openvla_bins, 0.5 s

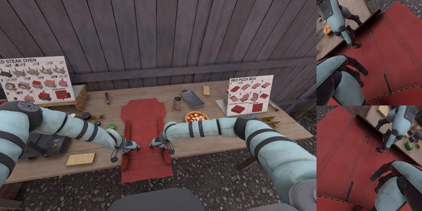R 2 254 687, 17 72 67, -96 -3 27, 39, tips 14 5 97, 12 76 98, 5 37 62. L -151 269 672, -14 75 65, -88 20 -42, 39, tips 14 -5 97, 13 -76 98, 5 -37 63. Base. Head -8 44. Camera 695, 0 -70 -71

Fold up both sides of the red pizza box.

157 126 129 119 155 101 114 127 127 128 128 128 128 128 128 128 99 130 125 111 102 153 121 127 129 129 128 128 128 128 128 128 128 128 128 128 128
